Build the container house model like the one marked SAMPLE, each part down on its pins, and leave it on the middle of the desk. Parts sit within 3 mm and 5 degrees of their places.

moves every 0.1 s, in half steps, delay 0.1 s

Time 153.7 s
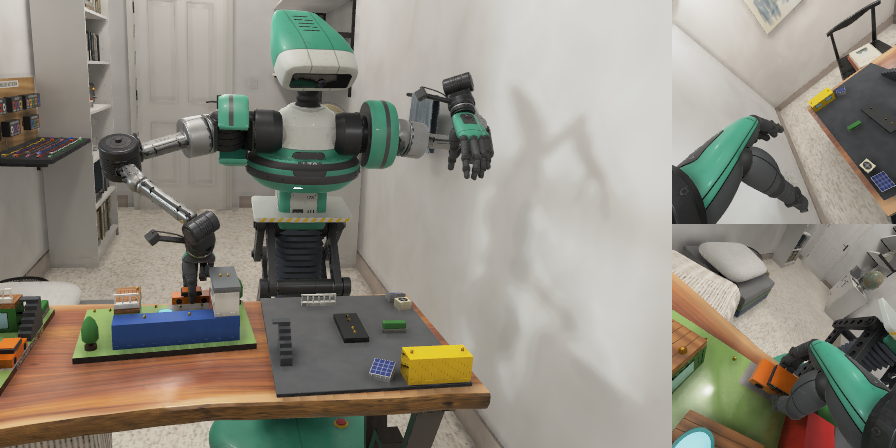C514 R419629581499600499471501596032t515522624i523570625m506570625r490543556l478542551e371553607 L576548600500600499483501599096t515512623i521394624m504394625r487393622l472396602e607543689

R500504500
R500506500
R500508500
R500508500
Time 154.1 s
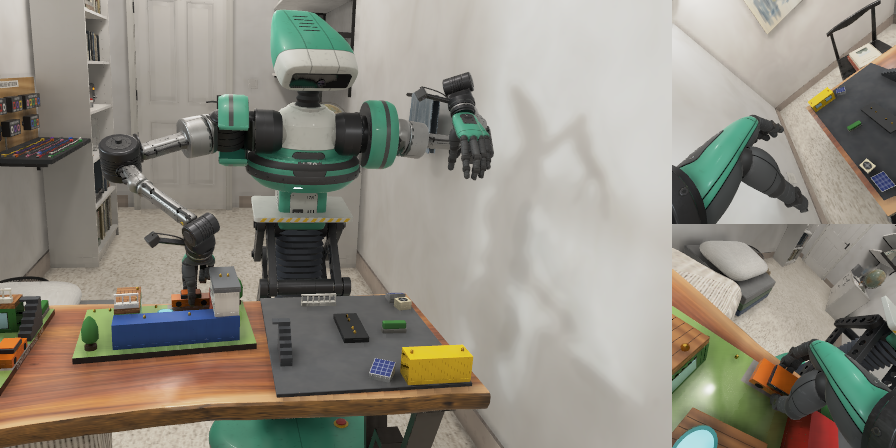C514 R419630581499600498471502596032t515522624i523570625m506570625r490543556l478542551e371553607 L576548600500600499483501599096t515512623i521394624m504394625r487393622l472396602e607543689

R500506500
R500506500
R500504500
hold
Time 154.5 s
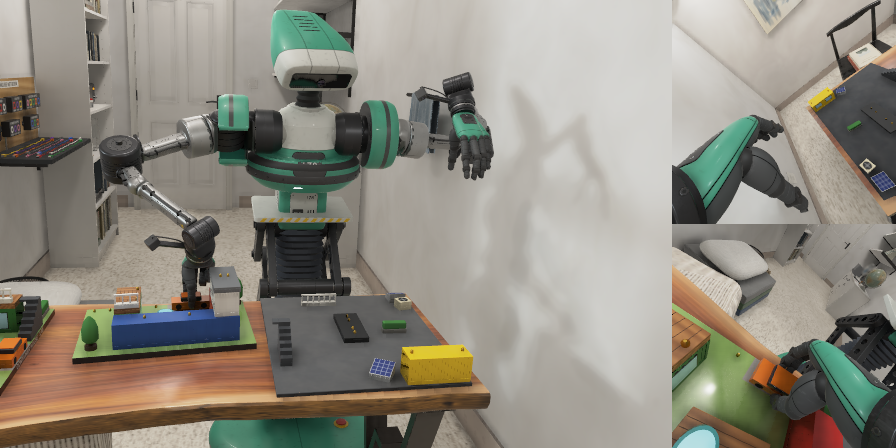C514 R419632581499600498471502596032t515522624i523570625m506570625r490543556l478542551e371554607 L576548600500600499483501599096t515512623i521394624m504394625r487393622l472396602e607543689

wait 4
Rt500508498i500497499m500497499
Rt500501500i500499500m500499500
R500498500t500499500i500501500m500501500
Rt500498500i500502500m500502500
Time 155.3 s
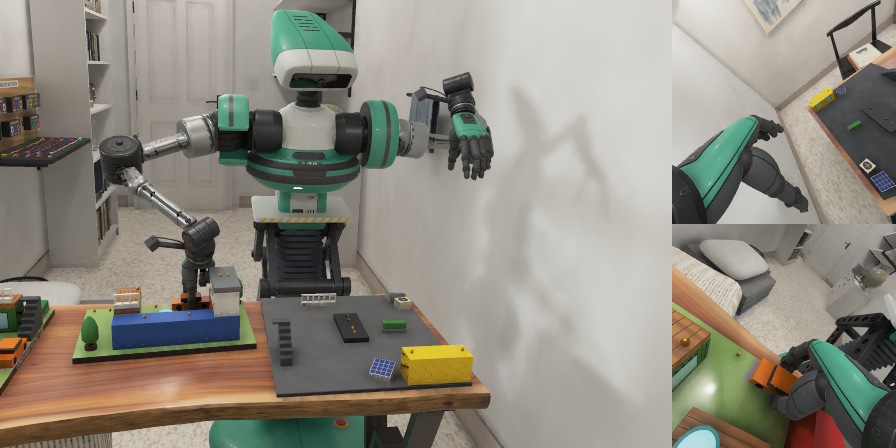C514 R419632581499600498471502596035t515521625i524571625m506571626r490543556l478542551e371554607 L576548600500600499483501599096t515512623i521394624m504394625r487393622l472396602e607543689

R500498500t500498500i500502500m500502500
R500494500t500498500i500503500m500503500
R500484500t500497500i500504500m500504500
R501468501i500503500r500498504l500499503
R506448503t500499500r500499504
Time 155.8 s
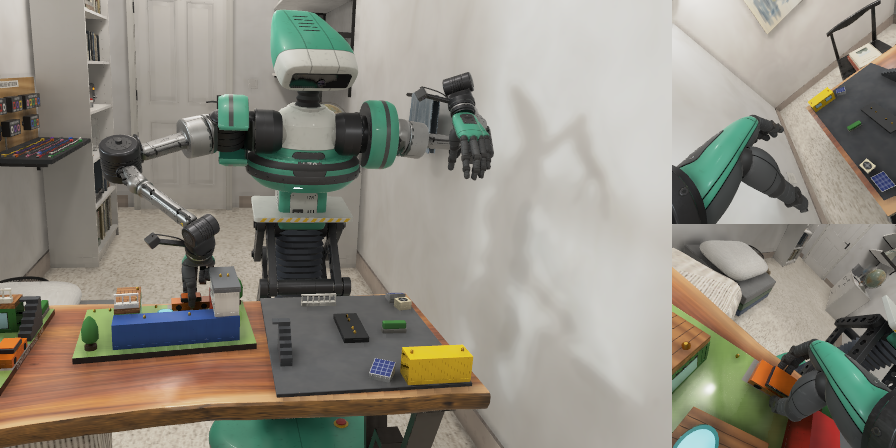C514 R419630581499600498471502596042t515518625i524575625m506575626r490543556l478542551e371553607 L576548600500600499483501599096t515512623i521394624m504394625r487393622l472396602e607543689

R511430502500504500500t500501500i500499500m500499500r500498507l501498506e494474500
R531416502500510500500i500499500m500499500r500500504l500499503
R553414505501516501500
R571420509501522501500r500500502l500500502
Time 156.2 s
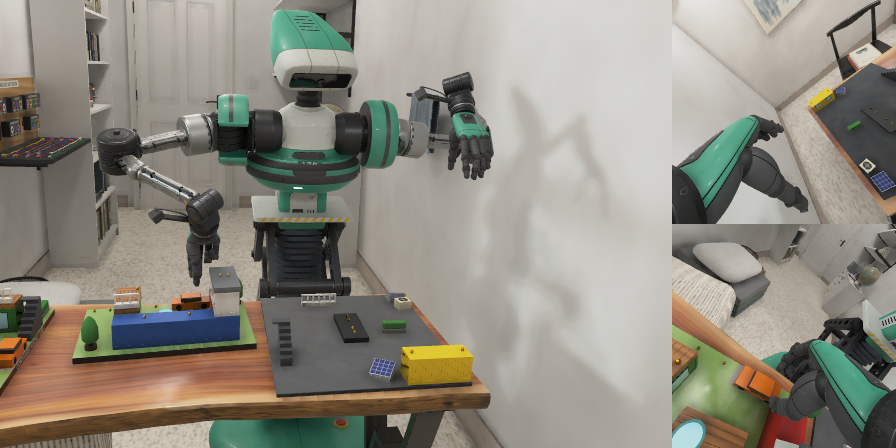C514 R424615581499600498476502597041t515518625i524575625m506575625r490541562l478540556e370549607 L576548600500600499483501599096t515512623i521394624m504394625r487393622l472396602e607543689

R584432510500528500500
R595452512501532499500r500500502
R605472513501534499500r500500502l500500502e544504459
R609496515501536499500e551508457
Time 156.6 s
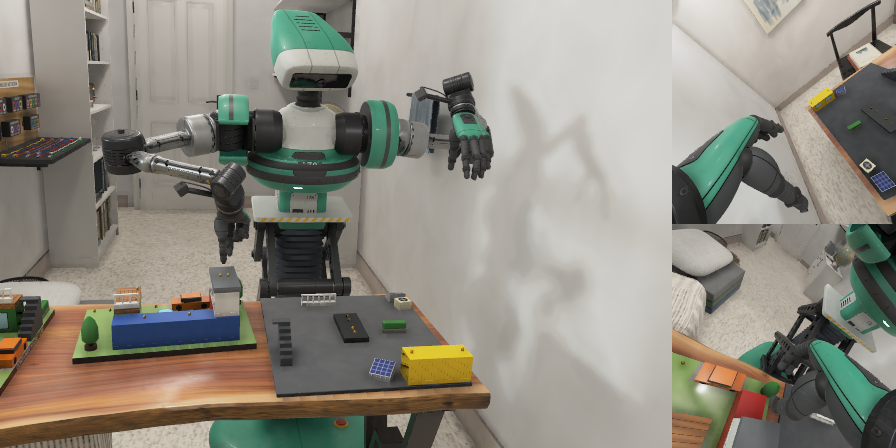C514 R442602584499600499496501600041t515519625i524575625m506575625r490541564l478540558e375548601 L576548600500600499483501599096t515512623i521394624m504394625r487393622l472396602e607543689

R612512514500536500500r500499501
R612522514500538500500r500499501l501500501
R611524513500538497500
R609526515500536497500e557520471
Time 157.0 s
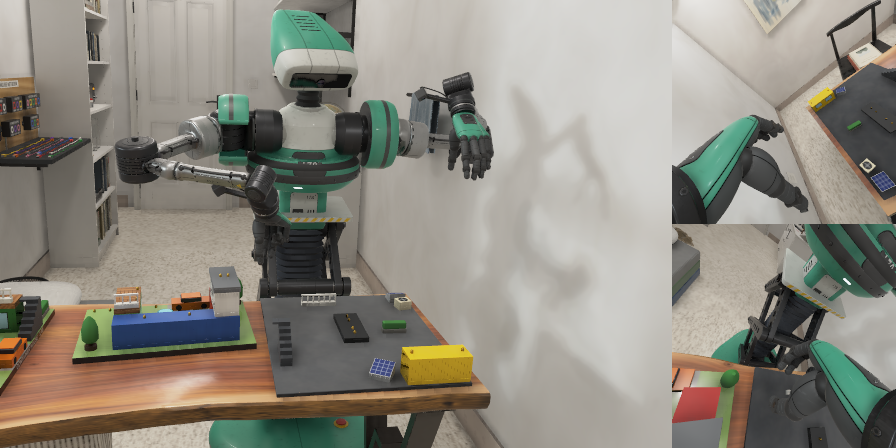C514 R465604587497600500522501597041t515519625i524575625m506575625r490540566l478540559e386551593 L576548600500600499483500599096t515512623i521394624m504394625r487393622l472396602e607543689

R609524515499536499500
R611524513499536499500
R611526513500536497500
R611526513500536497500e563518482
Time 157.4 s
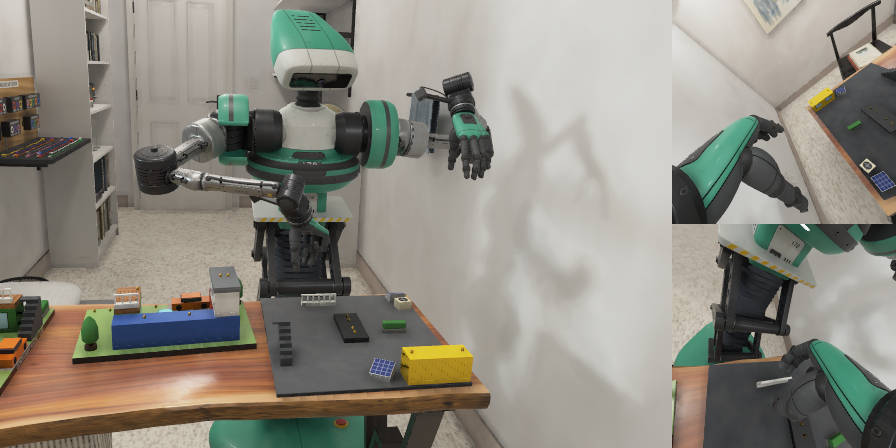C514 R488609590498600500546501589041t515519625i524575625m506575625r490540566l479540560e399555587 L576548600500600499483501599096t515512623i521394624m504394625r487393622l472396602e607543689

R611526513499538499500
R611524513499538499500
R611526516499536499500
R609526515497536497500e576512495
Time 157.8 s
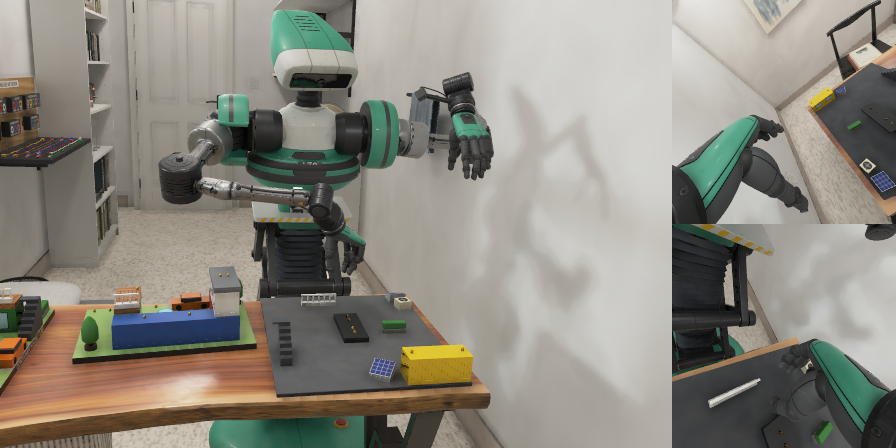C514 R511614593498600502568500574041t515519625i524575625m506575625r490540566l479540560e413559583 L576548600500600499483501599096t515512623i521394624m504394625r487393622l472396602e607543689

R611526513497536497500e578508499
R607524512499536499500e579508503
R602524513499534499500e578508507
R591524511499530499500
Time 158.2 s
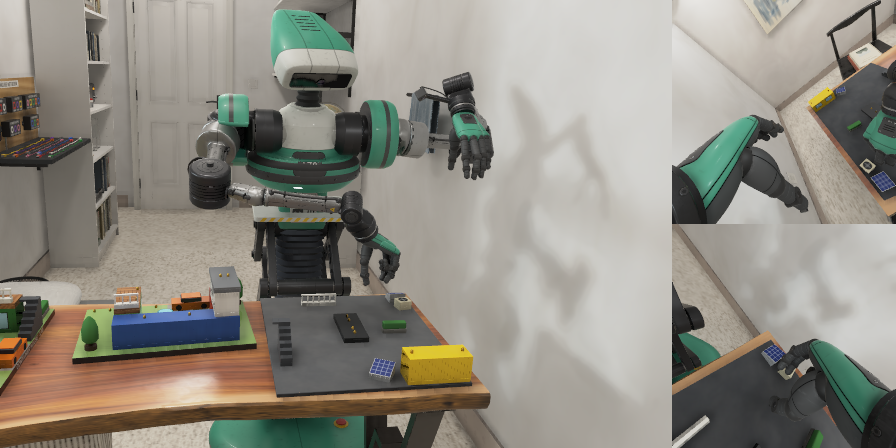C514 R533618595498600502584500554041t515519625i524575625m506575625r490540566l479540560e430561583 L576548600500600499483501599096t515512623i521394624m504394625r487393622l472396602e607543689

R577524509497526497500
R554530507499520499500
R534536504499512499500
R517532499
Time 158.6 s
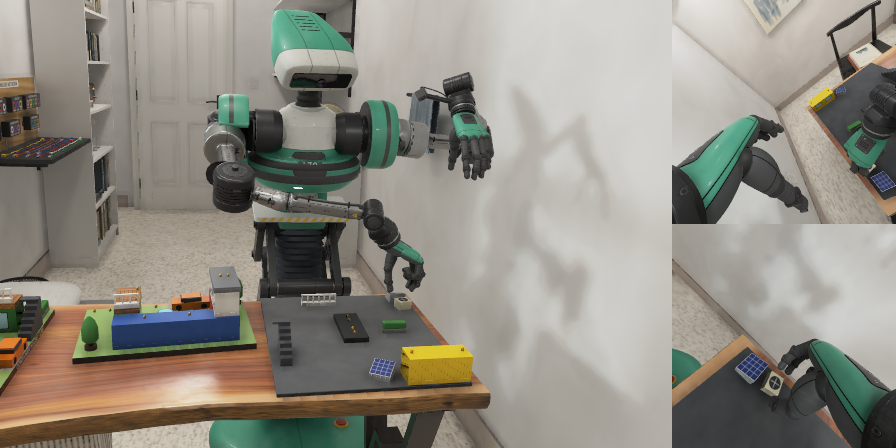C514 R547624598498600503592500540041t515519625i524575625m506575625r490540566l479540560e443563585 L576548600500600499483501599096t515512623i521394624m504394625r487393622l472396602e607543689

R507524501499502499500
R501514499
hold
hold
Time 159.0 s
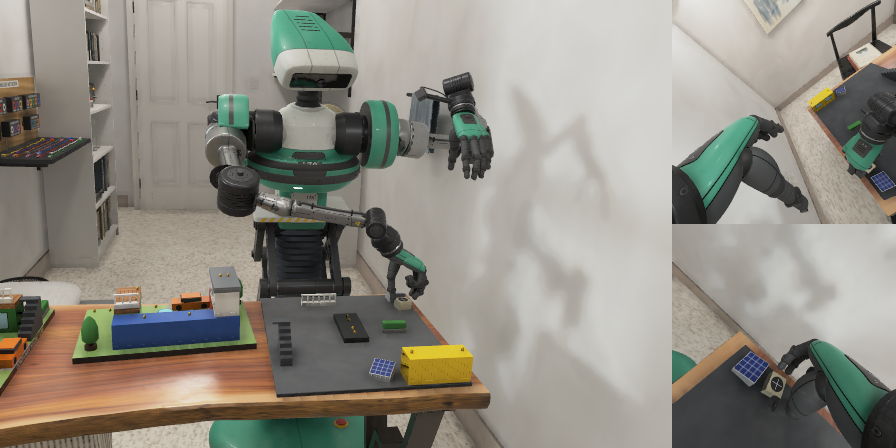C514 R549628597499600502592500538041t515519625i524575625m506575625r490540566l479540560e445565587 L576548600500600499483501599096t515512623i521394624m504394625r487393622l472396602e607543689

hold
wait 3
R499506501497502497500
R499514501
R499518501496500499500
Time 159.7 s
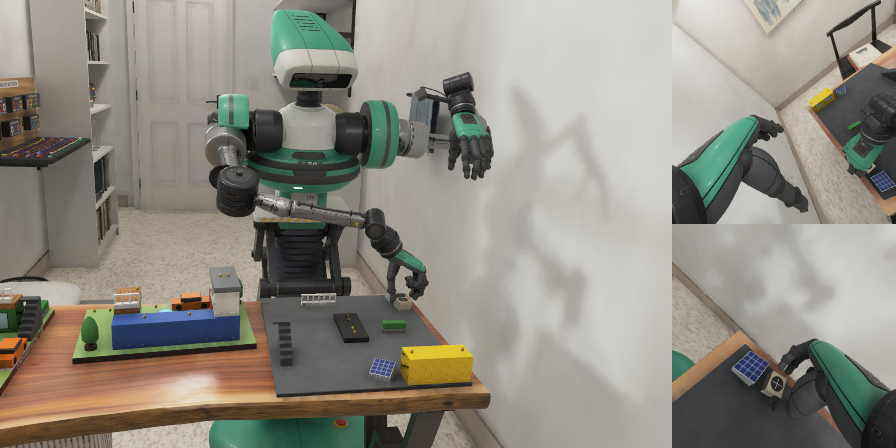C514 R549629598500600501593499537041t515519625i524575625m506575625r490540566l479540560e445566587 L576548600500600499483501599096t515512623i521394624m504394625r487393622l472396602e607543689

R500516500
R500514500500500500500
R500510500
R499504501
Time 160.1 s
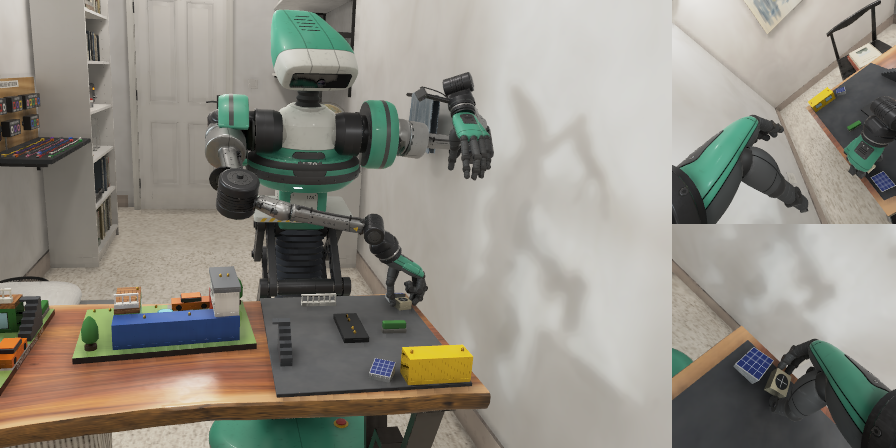C514 R549632597500600500593500538041t515519625i524575625m506575625r490540566l479540560e445567588 L576548600500600499483501599096t515512623i521394624m504394625r487393622l472396602e607543689

hold
hold
R500500500t500503500i500497500m500497500
Rt500505500i500495500m500495500
Rt500505500i500495500m500495500
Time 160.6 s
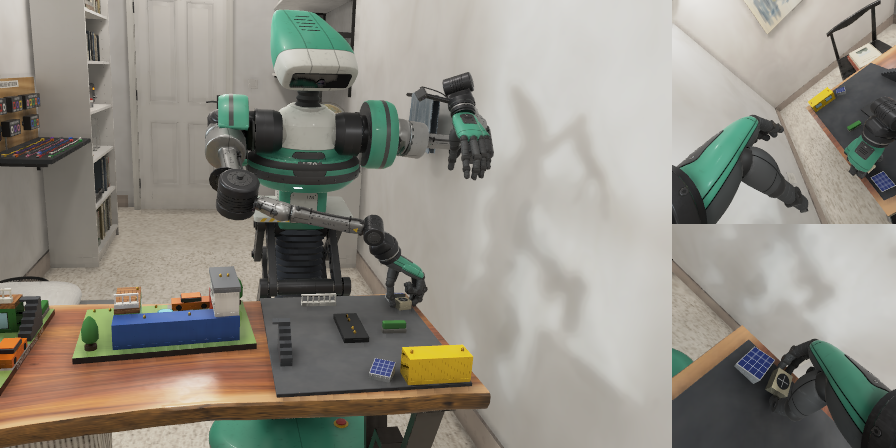C514 R549632597500600500593500538039t515520625i524573625m506573625r490540566l479540560e445568588 L576548600500600499483501599096t515512623i521394624m504394625r487393622l472396602e607543689

Rt500505500i500495500m500495500
Rt500505500i500495500m500495500
Rt500501500i500499500m500499500
Rt501507498i500498499m500497498r500500499l500500499
Rt501513497i499496499m500495498r500500497l500500497
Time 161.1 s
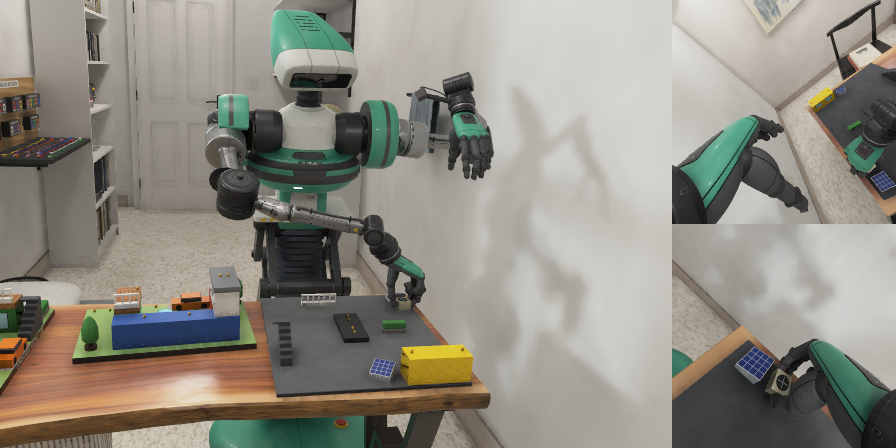C514 R549632598500600500593500538031t515522625i524569626m506569626r490540566l479540560e445568588 L576548600500600499483501599096t515512623i521394624m504394625r487393622l472396602e607543689

R500498500t502516496i499493498m500493497
R499486499t501514497r500500497
R494470497t501514497i499492498m499492498r500500497l501501498
R480458492l501501498e475474482
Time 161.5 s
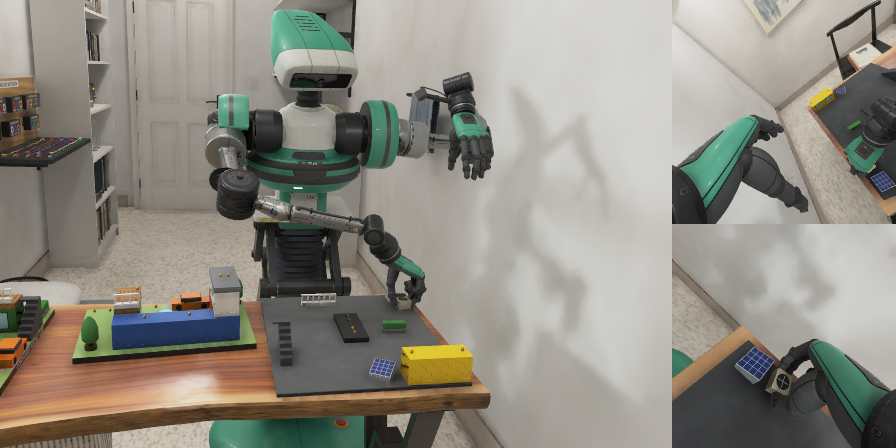C514 R549632597500600500593500538029t515524624i524569625m507569625r490540563l479540557e445567588 L576548600500600499483501599096t515512623i521394624m504394625r487393622l472396602e607543689

R463452484r500500497l501501498
R440452474500502500500m500493498r500500497l500500498
R420454466
R408458464500504500500r500501497l500500498
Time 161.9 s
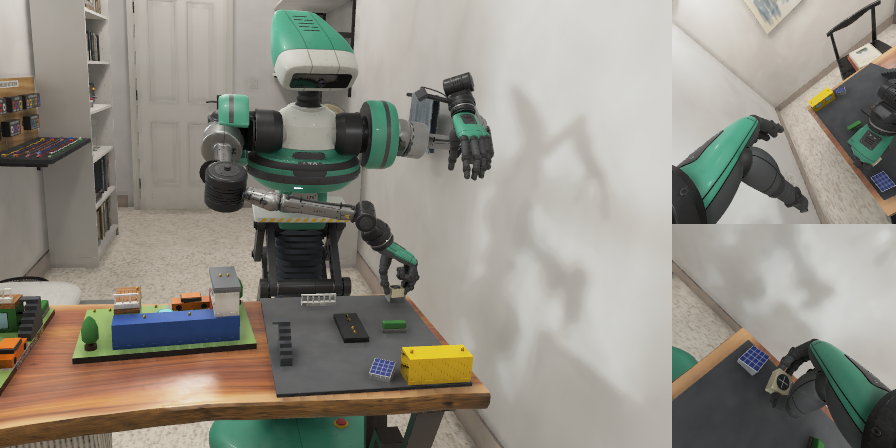C514 R542622594501600499593500537029t515524624i523569625m506568625r490540560l479541554e436562584 L576548600500600499483501599096t515512623i521394624m504394625r487393622l472396602e607543689

R405460461e405474493
R404462459501502501500e408472499
R404462459501502501500r499501499l500501498e411476507
R404464459501502501500e413480514
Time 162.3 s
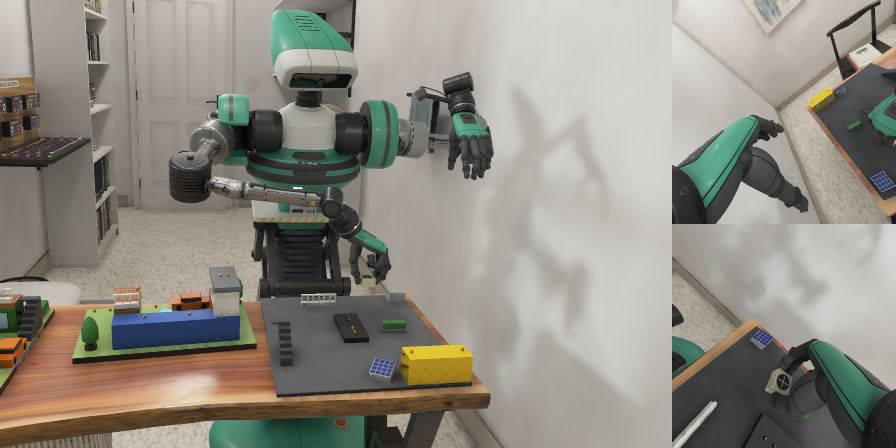C514 R522614586501600499594499535029t515524624i523568625m506568625r491541557l479541552e417557582 L576548600500600499483501599096t515512623i521394624m504394625r487393622l472396602e607543689

R404464459501502501500e416478520
R402466461501502501500r500501499e419480525
R402468461501502501500e420480530
R401470460501502501500
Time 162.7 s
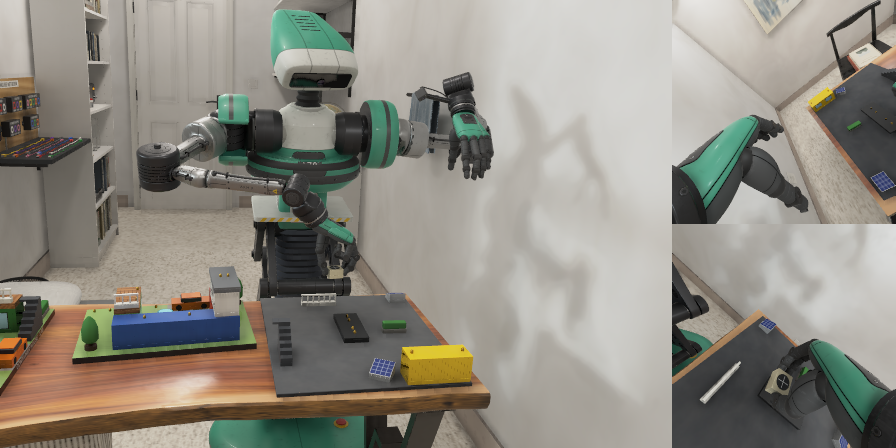C514 R502606578501600499594499533029t515524624i523568625m506568625r490542557l478542551e398553586 L576548600500600499483501599096t515512623i521394624m504394625r487393622l472396602e607543689

R402470458501502501500
R402470458501502501500
R402472458501502501500
R401472460500504500500
